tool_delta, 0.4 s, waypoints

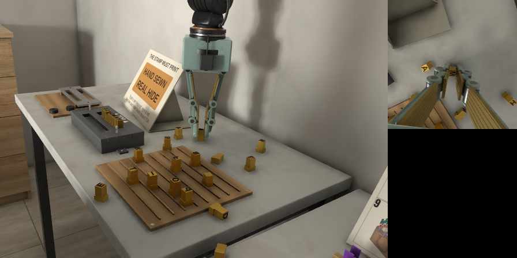R 39 339 882, 0 100 0, 100 0 -1, 15. Camera 369, 2 36 93, 100 -6 0

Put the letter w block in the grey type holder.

R485495480500500511485
